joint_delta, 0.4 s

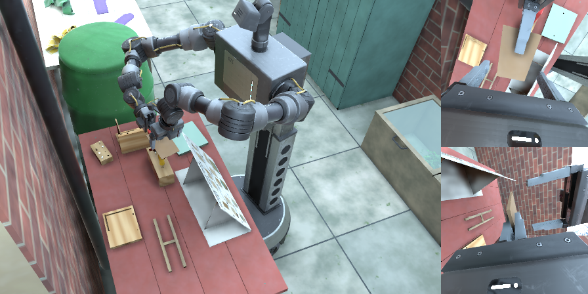R joints 66 42 -74 110 -27 17 -23, 497 -26 339, 0 97 -25, 0 25 97, 4. L joints 116 14 -104 102 -61 23 -86, 500 26 377, 1 -26 -97, -100 0 0, 101. Torso joints 837. Base. Camera 990 997 1576, -40 -52 -75, -81 58 4

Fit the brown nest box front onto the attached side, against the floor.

R500500500500500500500497 L502508499505499502496500 B500500500
